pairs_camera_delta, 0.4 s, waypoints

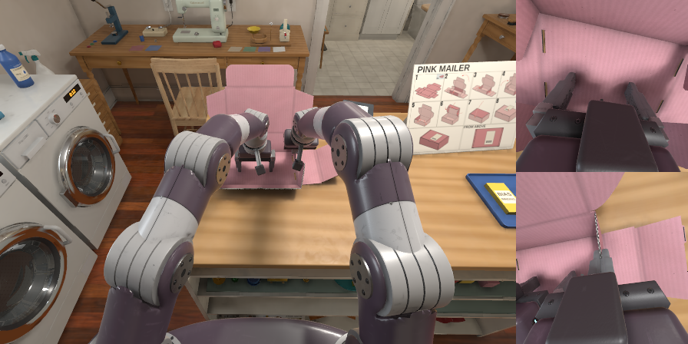R 125 -76 833, 0 20 98, 100 0 0, 3. L -9 -17 845, 0 48 88, 100 0 0, 94. Base. Head 0 47. Camera 1484, 0 -68 -73

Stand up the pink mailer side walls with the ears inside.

R: position x=+0 y=+30 z=+2 rotation rx=-3.3 ry=-0.4 rz=-0.5 grip=-3 | L: position x=-1 y=+6 z=+10 rotation rx=+0.3 ry=-0.5 rz=-0.4 | base forward=+0 left=+0 turn_left=+0.0 | head pan=+0.1 tilt=+0.0
